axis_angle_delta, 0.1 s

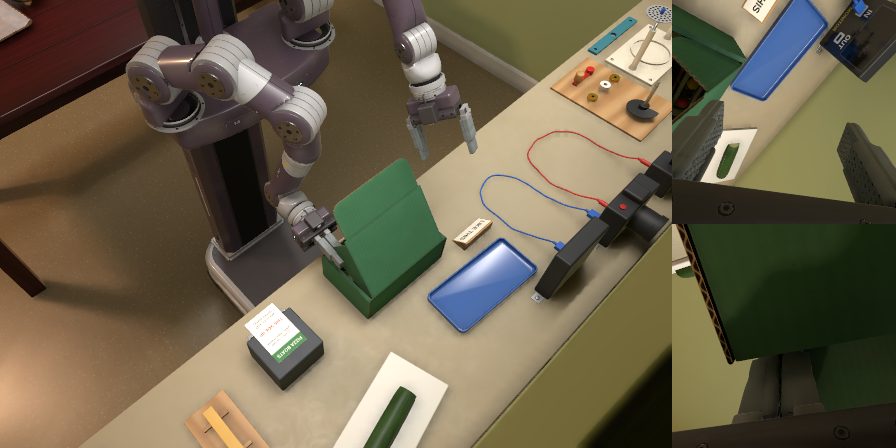R 491 -99 958, 99 -6 -9, 7 100 5, 6. L 528 162 1146, 56 -3 -83, 75 44 49, 94. Base. Camera 935 -500 1985, -42 37 -83, 67 74 -1

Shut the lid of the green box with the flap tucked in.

right position: 0.0 0.0 -0.1; rotation: 0.06 1.00 -0.05 0.2; gripper: 0.4
left position: 0.3 -3.3 0.1; rotation: 0.46 0.45 -0.76 18.3
